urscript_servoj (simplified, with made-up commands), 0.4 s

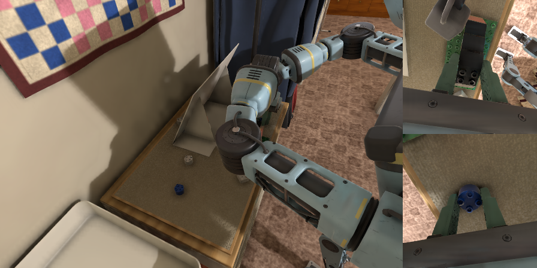R joints 118 37 -108 92 89 -72 -44, 538 -210 31, 0 0 -100, 99 16 0, 31. L joints 111 -3 -81 74 81 -97 0, 500 -80 136, -1 0 -100, -97 -25 1, 30. Torso joints 395. Base. Camera 224 496 668, 51 -51 -69, -75 -66 -7
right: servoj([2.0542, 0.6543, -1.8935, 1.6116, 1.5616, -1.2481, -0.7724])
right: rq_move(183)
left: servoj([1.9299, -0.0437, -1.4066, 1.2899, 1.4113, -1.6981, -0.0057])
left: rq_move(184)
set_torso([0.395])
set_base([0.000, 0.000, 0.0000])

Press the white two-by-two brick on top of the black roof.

right: servoj([2.0533, 0.6525, -1.8924, 1.6055, 1.5638, -1.2486, -0.7776])
right: rq_move(255)
left: servoj([1.9054, -0.0491, -1.4245, 1.2757, 1.3910, -1.6785, -0.0130])
left: rq_move(255)
